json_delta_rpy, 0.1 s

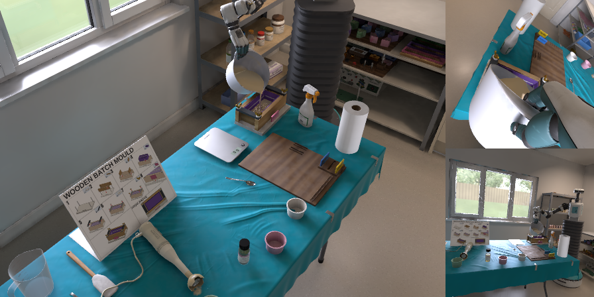R 484 -484 265, -13 -8 -99, 75 64 -14, 0, tips 16 42 123, 22 58 125, 6 53 126, -12 59 122, -27 78 109. Base. Camera 2501 -492 1434, -74 -3 -67, -4 100 0

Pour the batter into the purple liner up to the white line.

{"arm": {"position": {"x": 0.1, "y": 0.2, "z": 0.5}, "rotation": {"roll": -0.2, "pitch": 0.2, "yaw": -0.2}, "ring": {"ring_x": 0.6, "ring_y": -1.0, "ring_z": -0.8}, "little": {"little_x": 2.0, "little_y": -0.8, "little_z": -0.1}}}
